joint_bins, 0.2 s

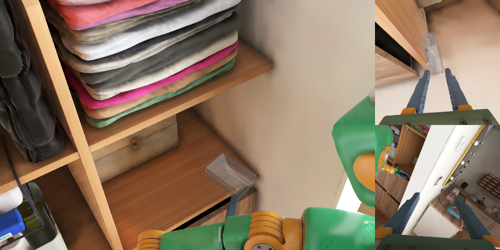R joints 88 107 -77 83 -11 93 -104, 289 -293 1293, 39 90 -18, 87 -29 40, 80. L joints -21 72 -64 115 -93 -79 39, 304 260 1033, 100 -3 -3, 3 -17 98, 34. Torso joints 932. Camera -284 208 1891, 70 19 -69, 22 -98 -5

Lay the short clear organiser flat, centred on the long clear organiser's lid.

128 128 128 128 128 128 128 255 133 125 126 111 114 136 165 206 128
